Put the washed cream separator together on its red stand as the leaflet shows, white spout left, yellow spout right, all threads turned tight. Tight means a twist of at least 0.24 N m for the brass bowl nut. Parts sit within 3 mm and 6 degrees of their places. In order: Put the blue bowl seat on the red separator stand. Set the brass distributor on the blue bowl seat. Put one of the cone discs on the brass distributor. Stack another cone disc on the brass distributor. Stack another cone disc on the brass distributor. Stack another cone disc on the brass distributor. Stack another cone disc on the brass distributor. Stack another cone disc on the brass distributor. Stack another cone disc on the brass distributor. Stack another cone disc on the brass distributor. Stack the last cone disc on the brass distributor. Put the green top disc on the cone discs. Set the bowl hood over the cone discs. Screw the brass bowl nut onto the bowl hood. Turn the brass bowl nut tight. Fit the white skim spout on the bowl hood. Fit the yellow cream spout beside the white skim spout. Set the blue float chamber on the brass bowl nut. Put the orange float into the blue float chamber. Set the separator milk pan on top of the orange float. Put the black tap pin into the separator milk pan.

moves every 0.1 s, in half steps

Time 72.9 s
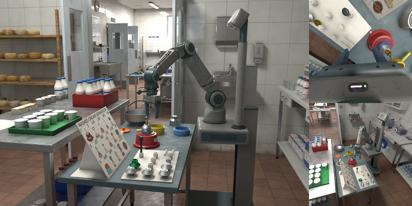C510 R491599675501600501436500577074e545502736

R530526386500496500500
R530526386497496501500
R530526388497496501500
R529526390499496502500
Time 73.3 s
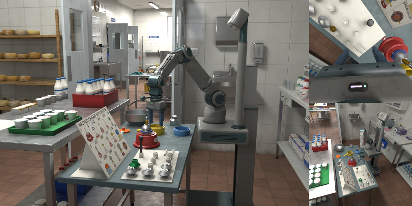C510 R497604652501600501433500575074e539509723

R530528388500496500500
R530528386500496500500
R529528387500496500500
R529530387499496502500
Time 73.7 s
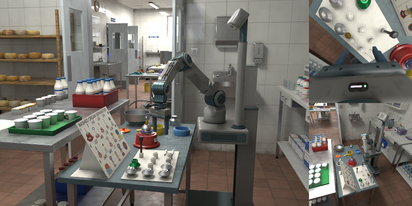C510 R502610629501600502431499573074e537520706

R528540392497496501500
R528550396497496501500
R524566408
R521576425500498500500
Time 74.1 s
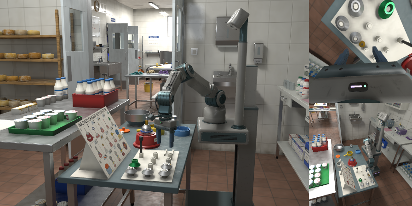C510 R507619611501600501430500571074e538535689

R511576454
R505562477499498502500e494546477
R502540494
R501520498
